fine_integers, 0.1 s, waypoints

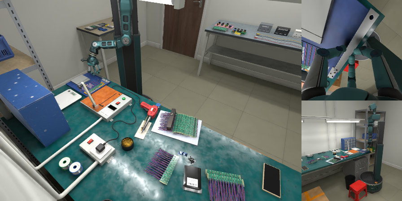R 69 -316 785, 0 0 -100, -68 73 0, 18, tips 0 -24 153, 12 7 149, -12 7 149. Base. Camera 1396 -67 1560, -74 14 -66, 19 98 0
6867,-31609,78513,11536,-29217,9,1814,0,-2421,15254,1202,694,14896,-1214,701,14908,0,0,0

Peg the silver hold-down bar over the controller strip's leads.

7019,-31727,83300,13371,-28419,33,364,0,-744,14515,286,85,14288,-292,88,14301,20,0,3
